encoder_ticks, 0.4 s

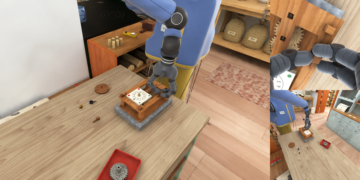R joints 122 9 -110 119 -64 18 102, 575 109 111, 6 -1 -100, -12 99 -2, 2, tips 0 -15 159, 15 5 158, -15 14 160. Torso joints 564. Base. Camera 1211 290 687, -67 -34 -65, -48 87 4
3437,2146,802,3402,1319,2253,3212,2,0,-15,159,15,5,158,-15,14,160,564,0,0,2048

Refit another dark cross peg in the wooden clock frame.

3437,2147,802,3402,1319,2254,3212,20,0,-26,158,15,21,159,-15,24,159,564,0,0,2048
